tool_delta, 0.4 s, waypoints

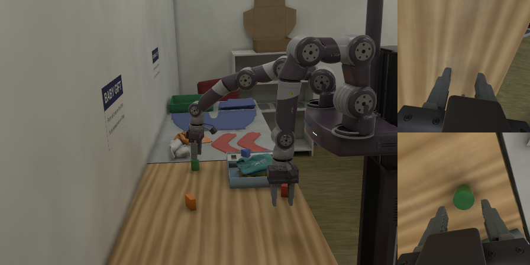R -47 656 1799, -7 100 2, 28 0 96, 59. L 245 625 1219, 0 100 -1, 100 0 -2, 43. Base. Camera 734, -2 29 96, 100 5 0

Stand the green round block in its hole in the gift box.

R506500521500501500497 L500500500 B500500500
